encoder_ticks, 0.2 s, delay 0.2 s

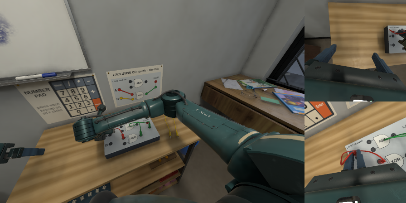R joints 81 2 -96 90 41 -93 104, 514 44 874, 64 -15 -76, -24 -97 -1, 10. L joints 114 81 -111 129 -102 65 -144, 431 296 961, 48 -13 -87, -27 -96 0, 110. Torso joints 344. Base. Camera 110 -34 1289, 75 -32 -58, -39 -92 0
2965,2074,957,3073,2512,985,3231,10,3351,2966,781,3519,882,2788,411,110,344,0,0,2048

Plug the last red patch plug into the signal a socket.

2959,2075,954,3078,2507,986,3237,0,3350,2966,781,3519,882,2788,411,110,344,0,0,2048
